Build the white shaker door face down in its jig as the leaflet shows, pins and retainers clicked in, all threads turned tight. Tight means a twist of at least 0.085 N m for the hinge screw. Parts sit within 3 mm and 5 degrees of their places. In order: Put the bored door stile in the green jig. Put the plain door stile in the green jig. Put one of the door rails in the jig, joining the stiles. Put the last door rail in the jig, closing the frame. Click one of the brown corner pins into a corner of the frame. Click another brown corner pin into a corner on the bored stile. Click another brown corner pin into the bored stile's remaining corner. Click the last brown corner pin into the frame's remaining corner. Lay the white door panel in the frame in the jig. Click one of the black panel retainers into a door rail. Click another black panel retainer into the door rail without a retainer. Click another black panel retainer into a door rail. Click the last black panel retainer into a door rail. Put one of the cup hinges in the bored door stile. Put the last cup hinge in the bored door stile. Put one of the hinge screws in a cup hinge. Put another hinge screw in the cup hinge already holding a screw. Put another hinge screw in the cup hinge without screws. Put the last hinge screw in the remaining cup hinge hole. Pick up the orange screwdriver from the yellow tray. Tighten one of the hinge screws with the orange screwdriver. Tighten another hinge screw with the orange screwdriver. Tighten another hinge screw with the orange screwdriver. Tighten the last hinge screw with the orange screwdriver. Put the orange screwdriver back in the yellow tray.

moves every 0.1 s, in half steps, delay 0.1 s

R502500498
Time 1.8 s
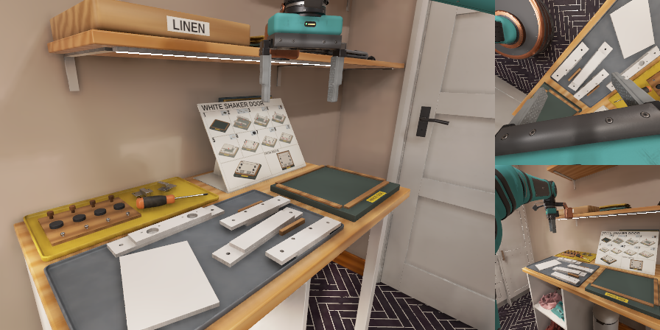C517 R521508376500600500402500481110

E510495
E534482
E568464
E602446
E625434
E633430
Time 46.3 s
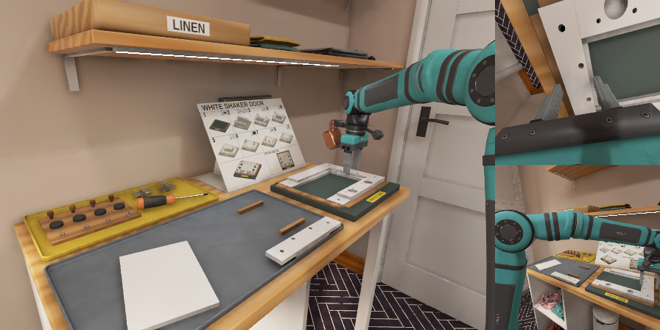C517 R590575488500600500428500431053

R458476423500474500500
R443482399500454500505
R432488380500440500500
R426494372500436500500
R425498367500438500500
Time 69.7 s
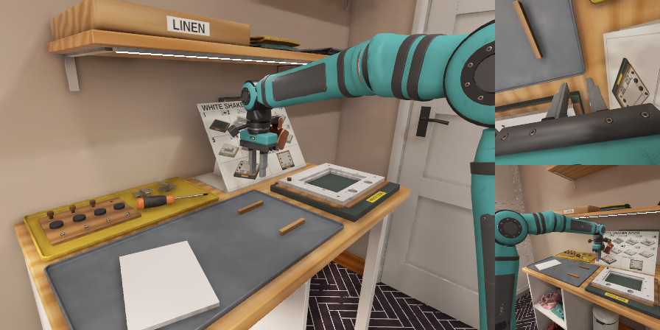C517 R501569454501600500430501571030

R354502457
R354500457
R354500457
R355500459
R355500459
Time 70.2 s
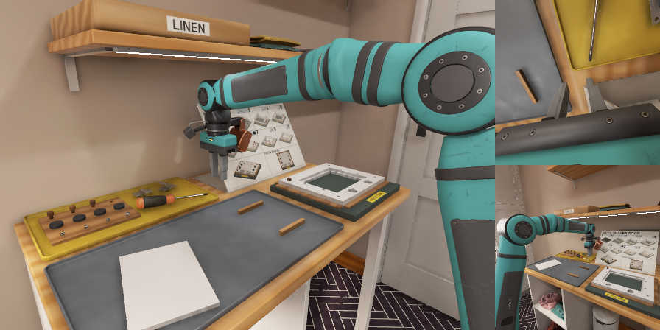C517 R473569446501600500430500571030

R355500459
R355500459
R355500459
R354500457
R354500457
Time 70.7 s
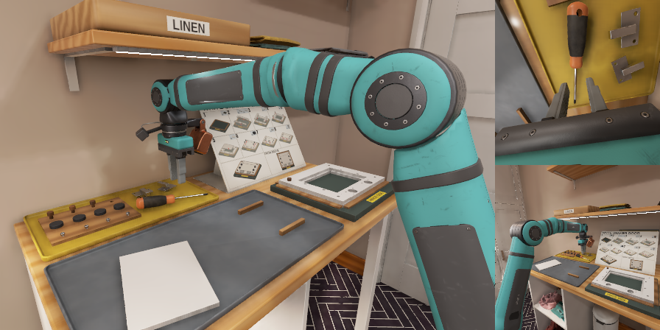C517 R445569438501600500430501571030

R354502457
R355502459
R355504459
R358508459
R362516460
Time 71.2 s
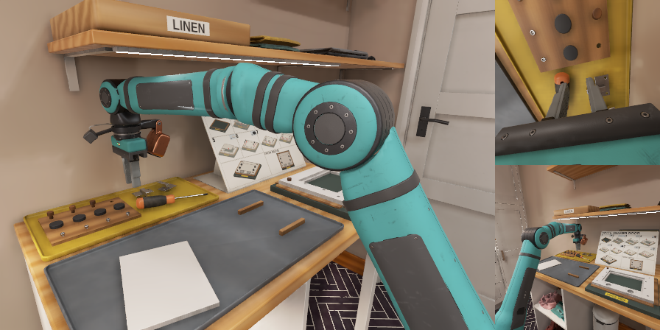C517 R416570430501600500430500571030

R384526467
R409530473
R446524483
hold
hold
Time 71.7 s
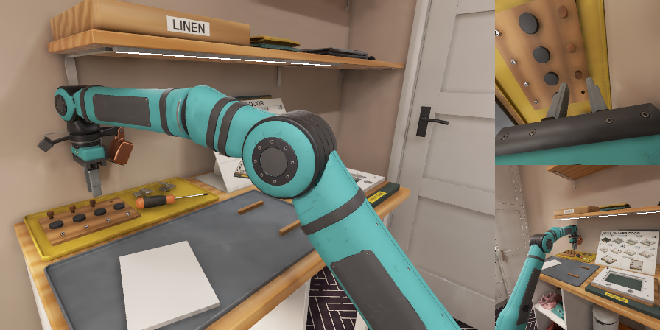C517 R396574425501600500430501571030

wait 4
R504500499
hold
hold
hold
R503510500
R503520500
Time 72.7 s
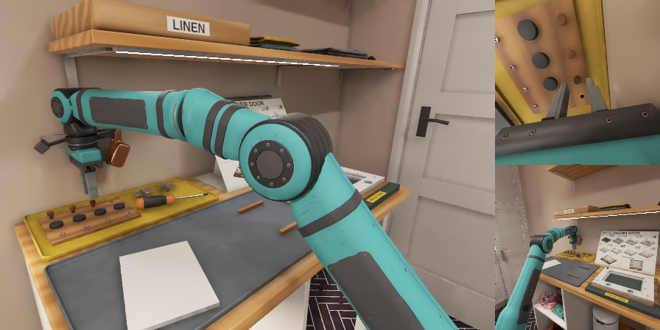C517 R396575425500600500430500571030

R503530500
R501530499
R501522499
hold
hold
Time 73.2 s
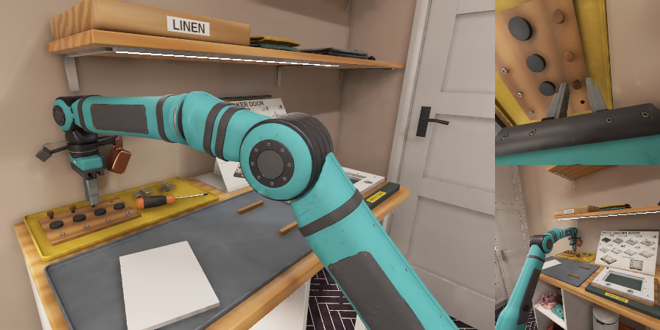C517 R396580425501600500430500571030

hold
R503500497499500501470
hold
hold
hold
hold
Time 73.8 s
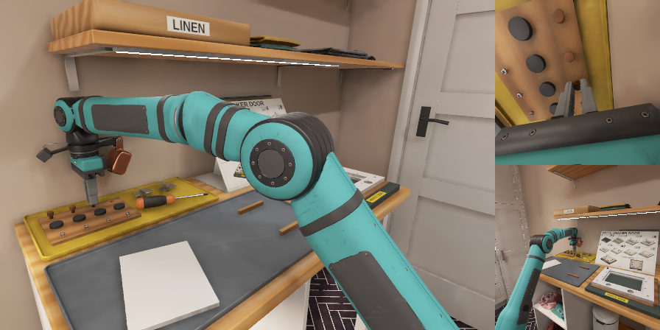C517 R396580425500600499430500571011

hold
R503488500
R506476500
R521458504
R542446508
R575436515
R605434522
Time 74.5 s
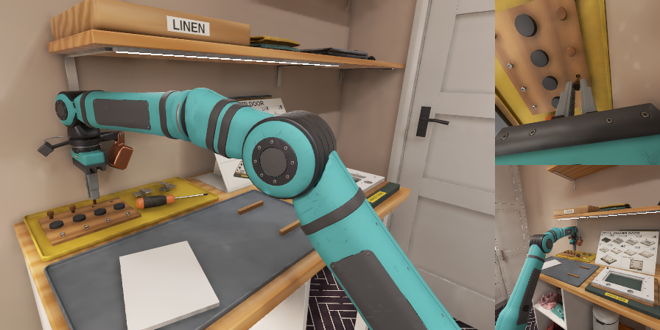C517 R399574426500600499430501571011

R630442527
R645458533
R650476533
R653488533
R654494531501500499500
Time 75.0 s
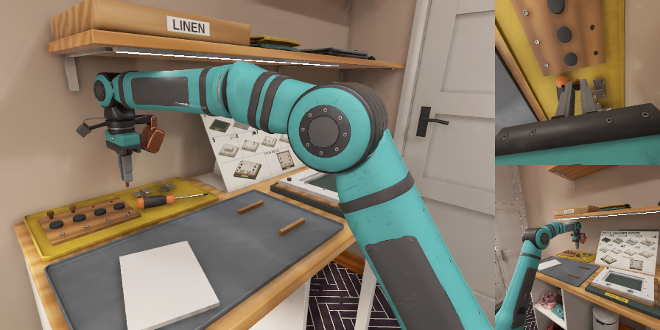C517 R424565432499600499430500571011

R656498533
R654498534
R654500534
R653498533
R656498533
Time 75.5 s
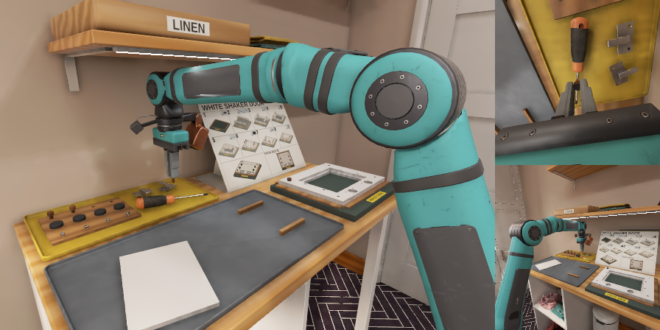C517 R453565438500600499430500571011

R656498533
R656500533
R654500534
R653500533
R653498533
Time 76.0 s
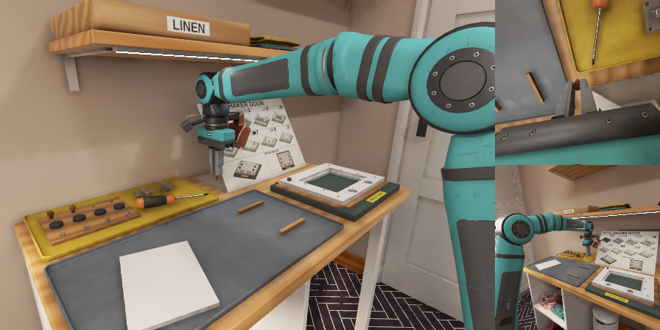C517 R483565445500600499430500571011

R653500533
R654500534
R654500534
R654500534
R653500533
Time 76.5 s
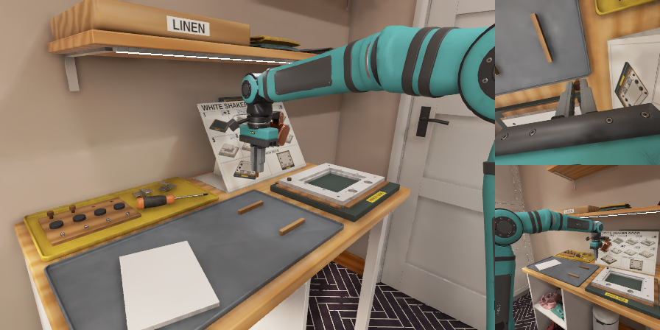C517 R513565452499600499430500571011

R653498533
R653500533
R653500533
R654500534
R654500534
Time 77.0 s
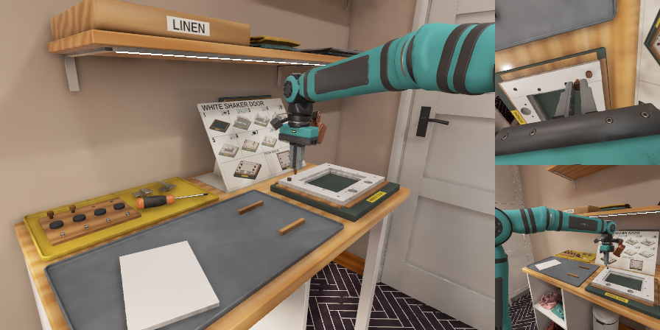C517 R542565459499600499430500571011

R654500534
R653500533
R653500533
R652500534
R652502534
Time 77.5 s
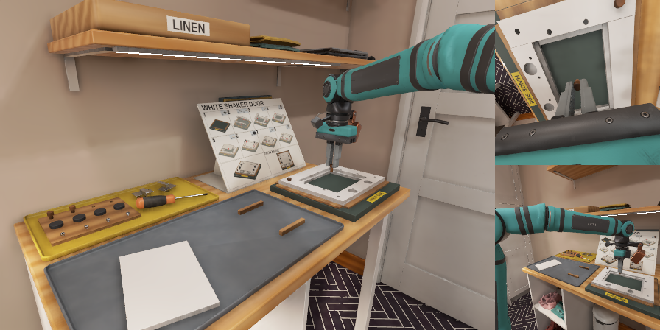C517 R572565465499600499430500571011

R652508534
R647514533
R626522529
R599526522
R561522512
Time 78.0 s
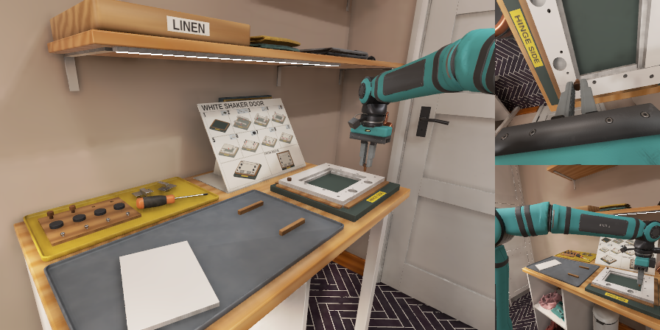C517 R600567472499600499430500571011

R531514505
hold
R503502500
hold
hold
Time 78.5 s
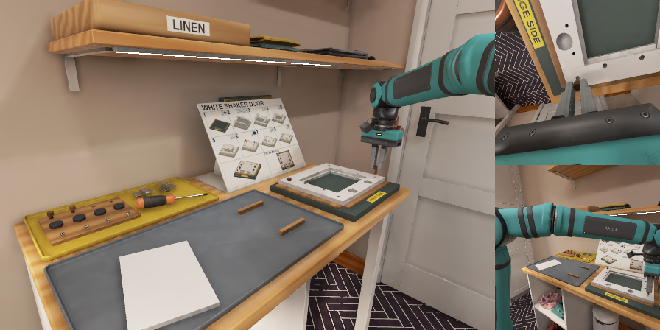C517 R605569473500600500430500571011

hold
hold
R497502497
R496502499
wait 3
R500500497
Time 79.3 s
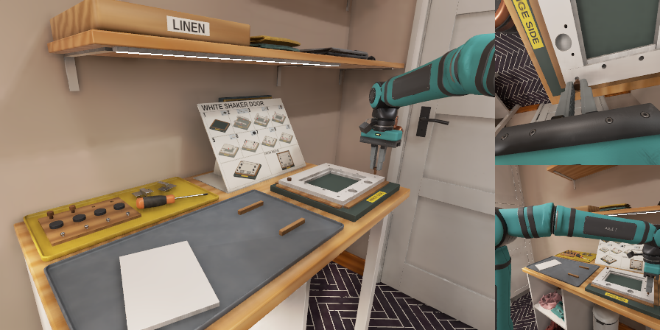C517 R605569473500600500430500571011

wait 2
R500506497
R500510497
R500516497
R500518497
R501518499
R500516500
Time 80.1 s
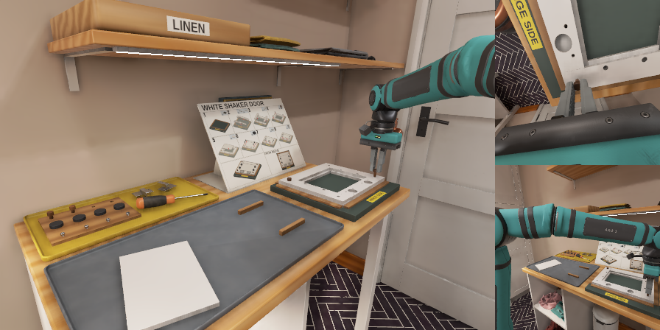C517 R605572473500600500430500571011

R499518499
R499518499
R500516497
hold
hold
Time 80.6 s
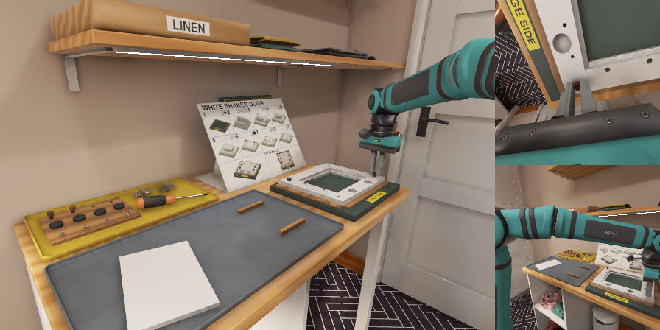C517 R605574473500600500430500571011

hold
R499504499
R499502499500500500510
R499502499500500500509
hold
hold
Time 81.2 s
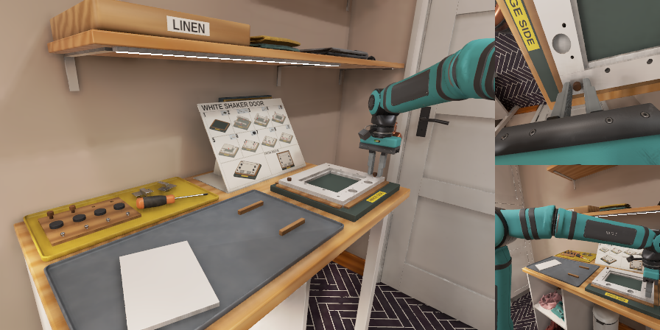C517 R605574473500600500430500571020

R500496497
R500484497
R501472499
R500474500
hold
R499496499
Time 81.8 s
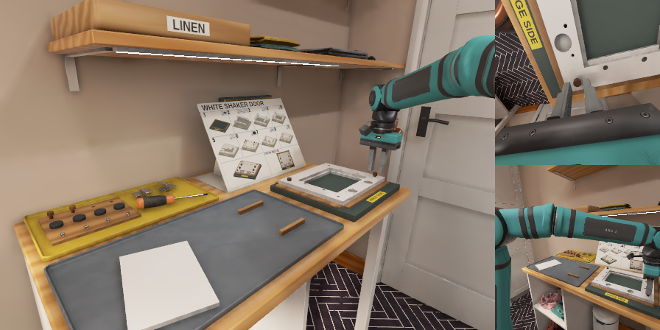C517 R605571473500600500430500571020

hold
R500500497500500500480
hold
hold
hold
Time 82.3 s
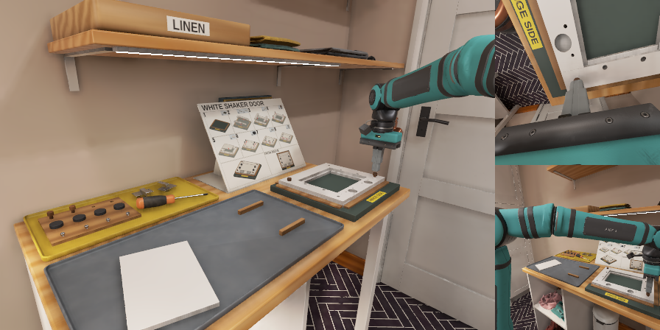C517 R605571473500600500430500571000

R500502497
R500510497
R500520497
R499526499
R499530499
R499532499
R499538499
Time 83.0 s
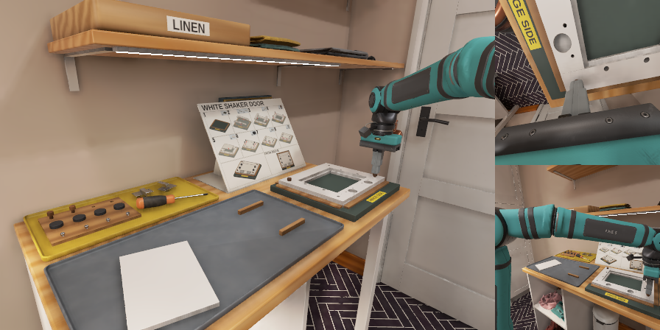C517 R605573473500600500430500571000

R500532497
hold
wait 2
R499512499
R494492497
R472480492
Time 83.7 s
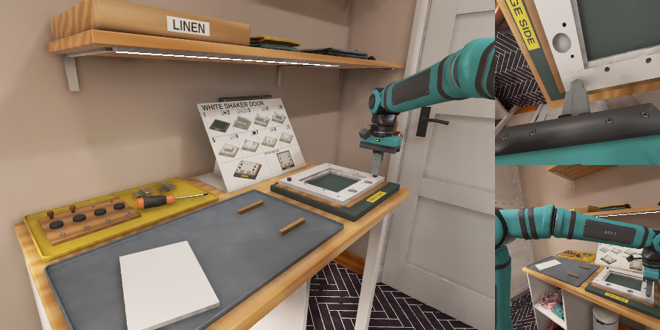C517 R605574473500600500430500571000

R442470482
R405468471
R378478464500500500530
R361490462
R354496460
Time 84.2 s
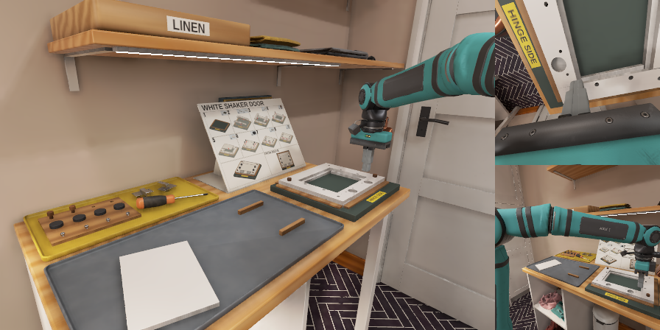C517 R591570469500600500430500571000

R353498459
R352500459
R353500459
R353500459
R351500460
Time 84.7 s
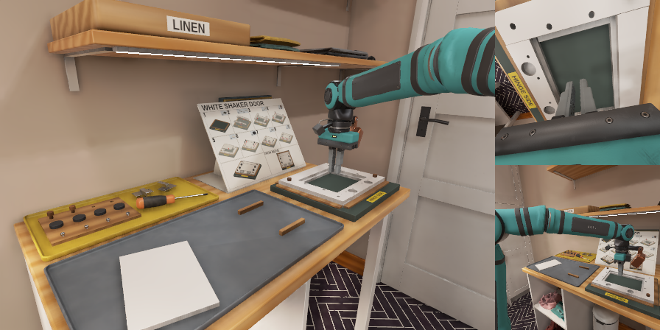C517 R562569462501600500430501571030

R351500460
R351500460
R352500459
R353500459
R353500459
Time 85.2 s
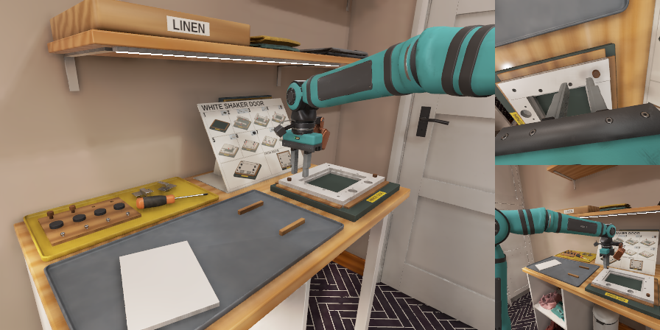C517 R534569455501600500430501571030

R351502460
R351500461
R353500459
R352500459
R352500459
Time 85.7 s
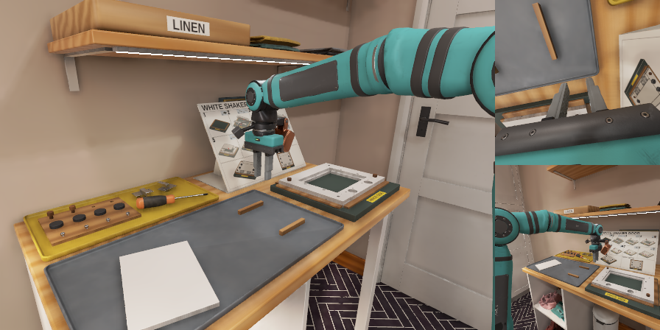C517 R505569447501600500430501571030

R353500459
R354502460
R354502460
R354502460
R353500459
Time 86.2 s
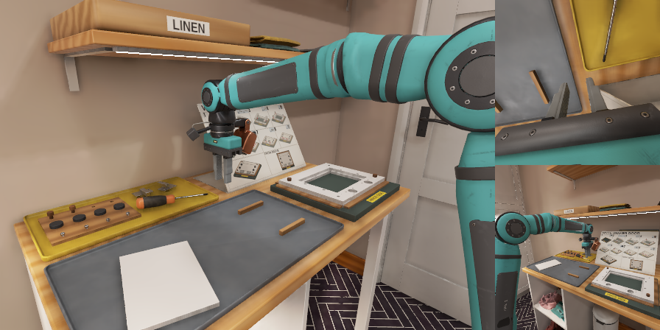C517 R476569440501600500430501571030

R352500459
R352500459
R354500460
R354500461
R354500460
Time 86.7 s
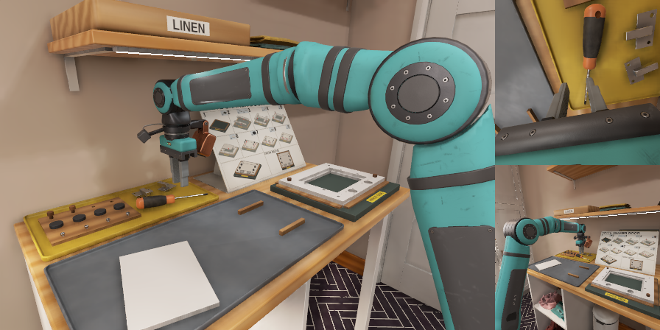C517 R447569432501600500430501571030

R355500459
R355500459
R355500459
R354502460
R354504460
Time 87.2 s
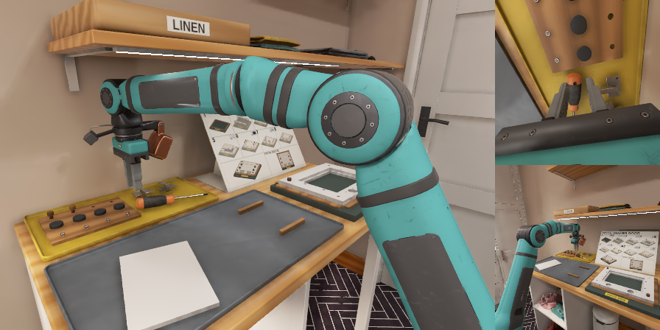C517 R419569425501600500430501571030

R355510459
R361516462
R382526466
R411532474
R446526484
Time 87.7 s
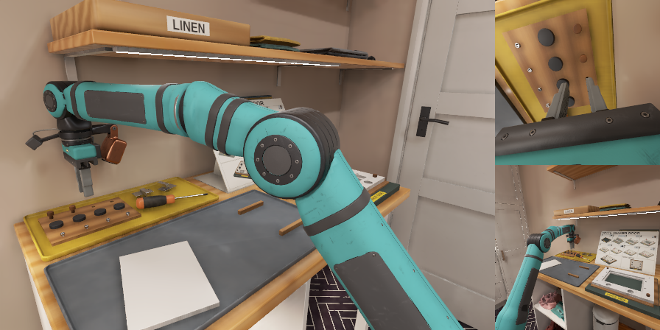C517 R392572418501600500430501571030

hold
hold
hold
hold
hold
hold
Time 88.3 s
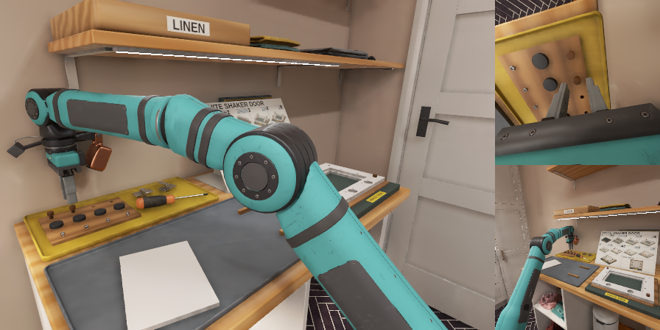C517 R387575416500600500430500571030

R504498499
hold
hold
R504498499
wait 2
R501510499
R501520499
R501530499
R501532499
hold
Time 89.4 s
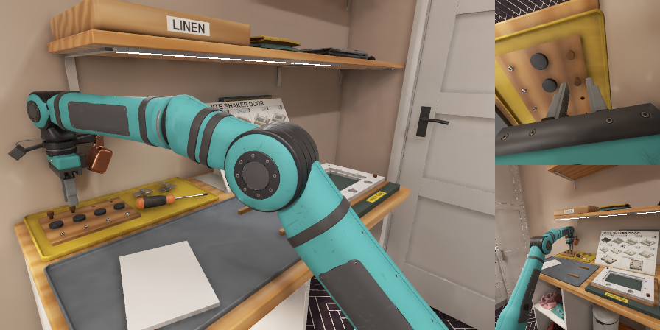C517 R387578416500600500430500571030

hold
R503504497
hold
R501500499501500501470
R503500500
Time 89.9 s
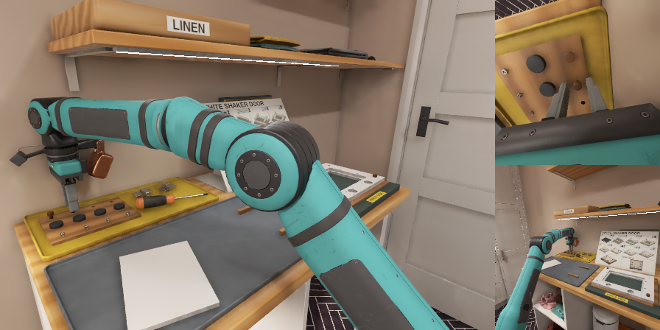C517 R387580416500600500430500571030

hold
hold
hold
hold
hold
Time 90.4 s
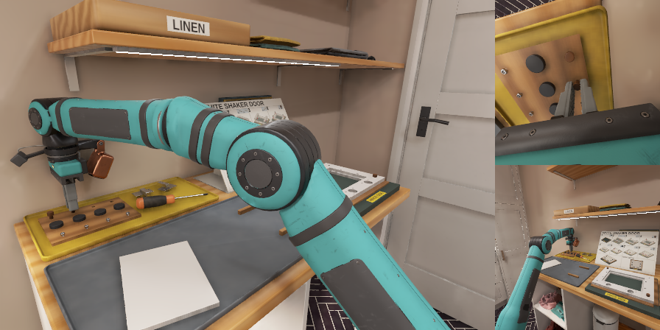C517 R387580416500600500430500571011

hold
R501488499
R504476499
R520460500
R541450501
R576444505
R610444507
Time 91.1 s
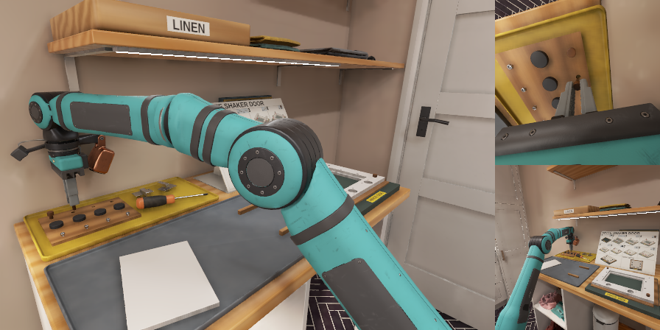C517 R390575417500600500430500571011

R634454512
R649466511
R651480511
R654490511
R654496511
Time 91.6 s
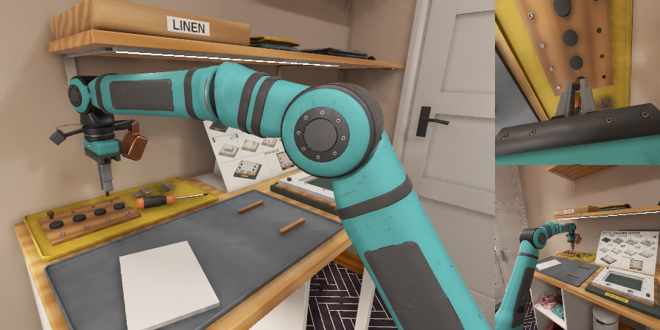C517 R416567419499600500430499571011

R656498510
R656498510
R656498513
R656500513
R656500513
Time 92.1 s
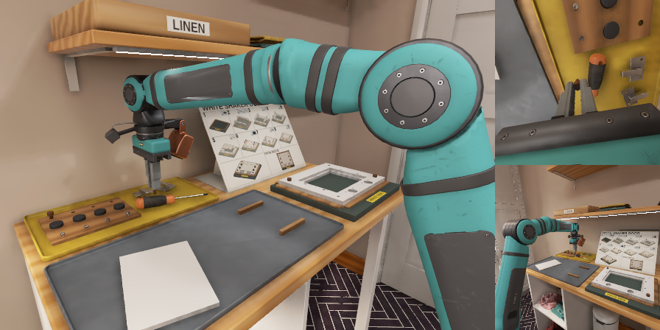C517 R446567422499600500430499571011

R654500511
R656498510
R654498511
R654498511
R654500511
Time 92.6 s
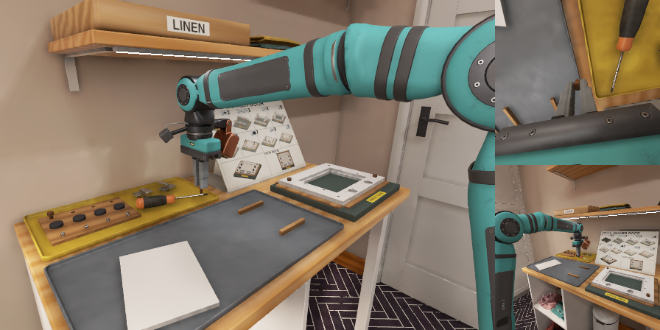C517 R475567424499600500430499571011

R654500511
R654500511
R654500511
R654498511
R654498511
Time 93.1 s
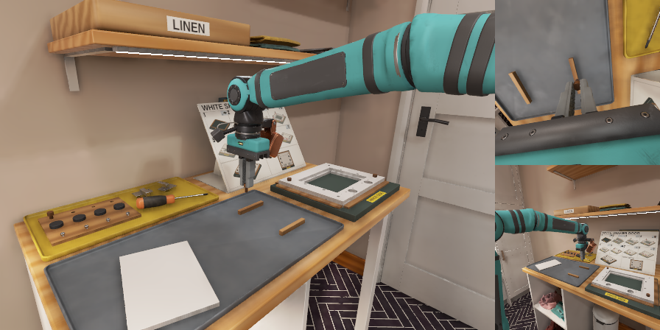C517 R505567427499600500430499571011

R654500511
R654500511
R654500511
R654500511
R653502513
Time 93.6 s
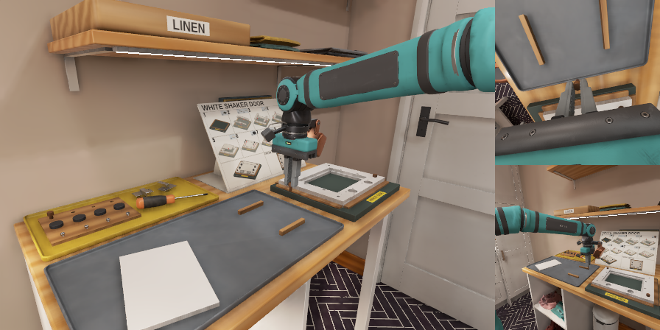C517 R534567429499600500430499571011

R650506513
R629510512
R602516507
R564512504
hold
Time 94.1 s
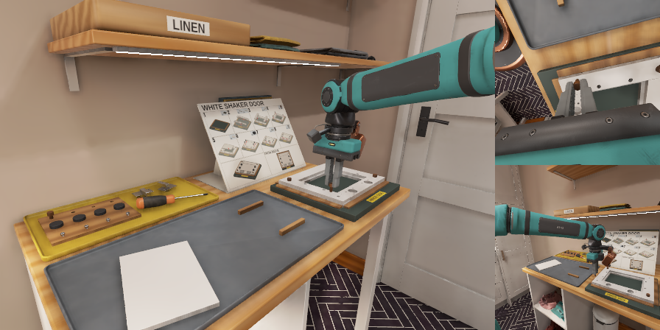C517 R560568431499600500430499571011

hold
hold
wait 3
R500502500
R499502499
hold
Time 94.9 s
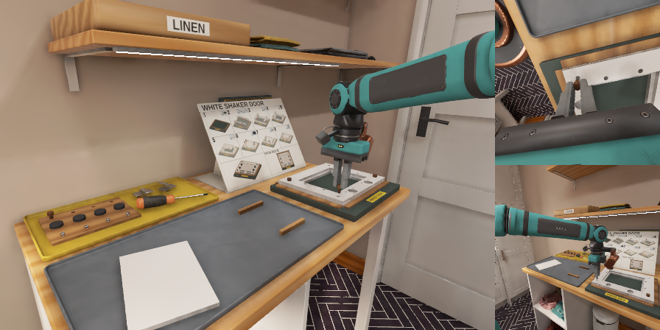C517 R562569432500600500430500571011

hold
hold
R501506499
R500512500
R500516500
R500518497
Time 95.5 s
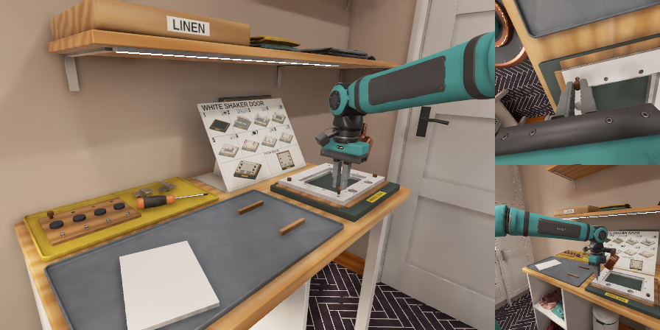C517 R562571432500600500430500571011

R501516496
R503516494
R503518497
R503520497
hold
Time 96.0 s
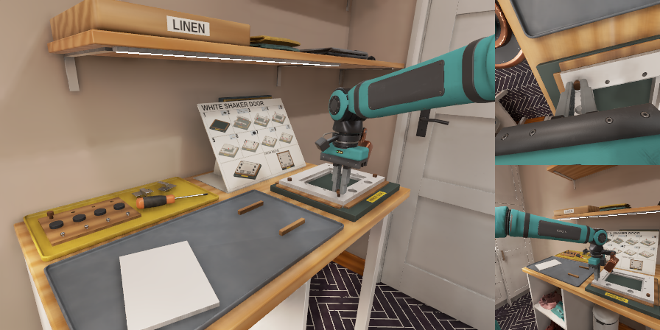C517 R562573431499600500430499571011

hold
hold
hold
R500504497499500499510
R500502497499500499509
hold
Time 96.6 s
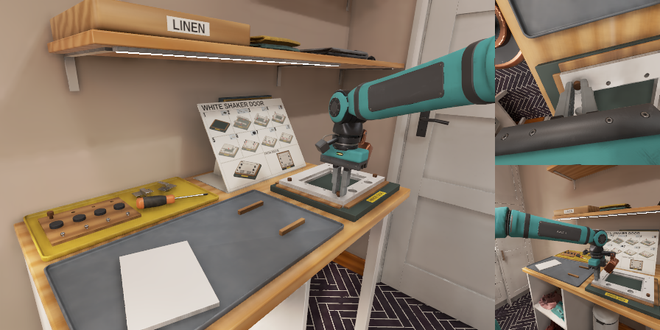C517 R562574431500600500430500571021

hold
R501496499
R501484499
R500472497
R501474496
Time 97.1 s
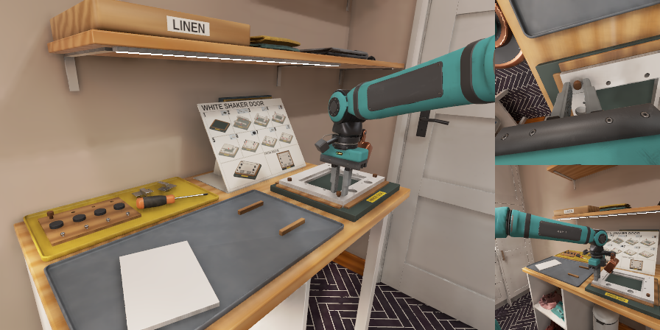C517 R562573431500600500430500571020

hold
R500496497
hold
R499502499500500500480
hold
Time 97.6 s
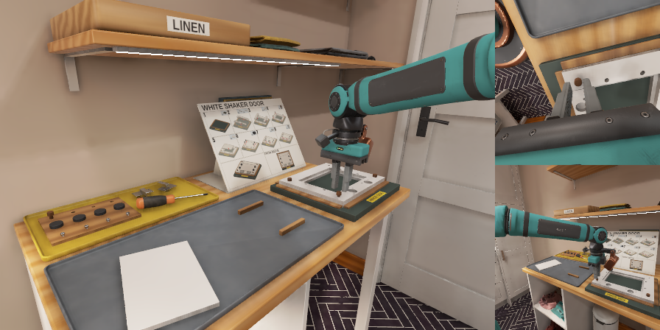C517 R562571431500600500430500571012

R501500499
hold
R501502499
R500510497
R500518497
R500526497
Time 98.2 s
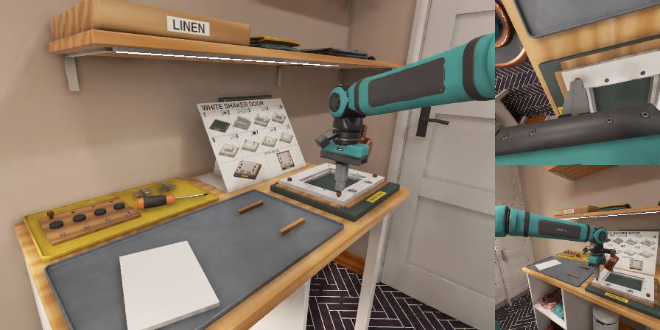C517 R562572431500600500430500571000

R501530499
R501532499
R500538497
R500532497
hold
